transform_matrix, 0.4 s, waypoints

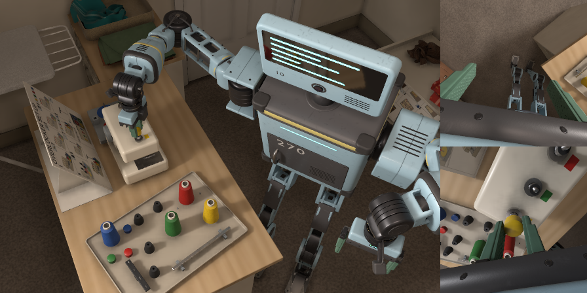R 241 -544 250, 1 0 -100, -98 -20 -1, 27. L 388 254 406, 1 -1 -100, 7 -100 1, 110. Base. Camera 961 176 1430, -54 -30 -79, -50 87 1
right matrix: 0.201 -0.980 0.008 0.241 -0.980 -0.201 -0.001 -0.544 0.003 -0.008 -1.000 0.250; gripper: 0.027
left matrix: 0.998 0.069 0.006 0.388 0.069 -0.998 -0.012 0.254 0.005 0.012 -1.000 0.406; gripper: 0.110
base: 0.000 0.000 0.000

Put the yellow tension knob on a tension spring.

right matrix: 0.201 -0.980 0.008 0.242 -0.980 -0.201 -0.001 -0.544 0.003 -0.008 -1.000 0.244; gripper: 0.020
